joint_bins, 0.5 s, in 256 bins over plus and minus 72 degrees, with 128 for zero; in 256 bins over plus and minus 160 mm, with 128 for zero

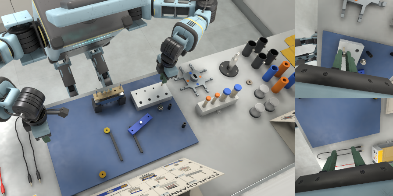R joints 148 58 -95 105 107 -102 -36, 486 -315 181, 0 0 -100, 100 -9 0, 42. L joints 141 56 -97 125 -78 91 -27, 422 236 96, 0 0 -100, 100 -10 0, 12. Torso joints 301. Base. Camera 943 -278 1066, -41 34 -85, 50 86 11

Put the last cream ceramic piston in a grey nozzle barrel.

128 128 128 128 128 128 128 98 136 127 129 125 136 132 127 20 127 128 128 128
